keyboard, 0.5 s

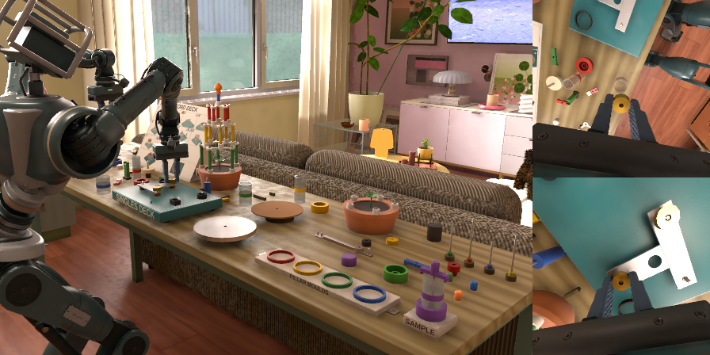R -322 490 1784, 0 100 -1, -90 0 -43, 25. L -536 300 1826, 0 100 0, -65 0 -76, 25. Base. Camera 562, 0 26 96, 100 0 0

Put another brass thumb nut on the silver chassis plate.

R> d1 s1 q36 z15 L> x3
